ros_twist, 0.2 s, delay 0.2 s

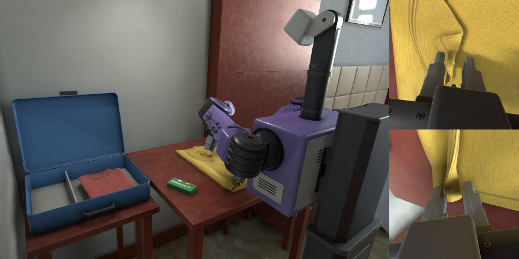R 260 59 96, 0 57 -82, 0 -82 -57, 26. L 554 -17 101, 0 42 -91, 0 -91 -42, 26. Base. Camera -354 710 587, 78 -54 -32, -56 -83 4

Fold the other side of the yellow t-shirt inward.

right_twist: {linear: {x: 0.022, y: -0.067, z: 0.068}, angular: {x: -0.53, y: 0.01, z: 0.00}}
right_gripper: {position: 0.026}
left_twist: {linear: {x: 0.001, y: -0.026, z: 0.049}, angular: {x: -0.24, y: 0.01, z: 0.00}}
left_gripper: {position: 0.026}
cmd_vel: {linear: {x: 0.000, y: 0.000}, angular: {z: 0.00}}
